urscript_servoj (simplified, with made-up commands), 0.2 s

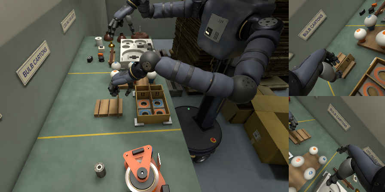R joints 76 35 -52 104 -128 101 -128, 581 -152 261, 0 0 -100, 100 0 0, 96, tips 15 -12 123, 23 106 124, 6 106 125, -10 41 66, -21 39 60. L joints 69 36 -65 81 69 -58 3, 668 137 116, 7 -5 -100, -79 60 -8, 27, tips 15 -26 124, 21 -68 126, 4 -68 125, -12 -69 122, -27 -70 110. Torso joints 700. Camera 774 657 574, -28 -68 -67, -94 35 4
right: servoj([1.3351, 0.6030, -0.9144, 1.8217, -2.2360, 1.7706, -2.2332])
right: rq_move(0)
right: set_thumb([0.015, -0.012, 0.123])
right: set_index([0.023, 0.106, 0.124])
right: set_middle([0.006, 0.106, 0.125])
right: set_ring([-0.010, 0.041, 0.066])
right: set_little([-0.021, 0.039, 0.060])
left: servoj([1.2026, 0.6268, -1.1274, 1.4180, 1.1969, -1.0048, 0.0549])
left: rq_move(183)
left: set_thumb([0.015, -0.026, 0.124])
left: set_index([0.021, -0.068, 0.126])
left: set_middle([0.004, -0.068, 0.125])
left: set_ring([-0.012, -0.069, 0.122])
left: set_little([-0.027, -0.070, 0.110])
set_torso([0.700])

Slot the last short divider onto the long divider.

right: set_middle([0.005, 0.106, 0.125])
left: servoj([1.2076, 0.5967, -1.1469, 1.4279, 1.0042, -1.0357, 0.3454])
left: set_little([-0.027, -0.071, 0.110])
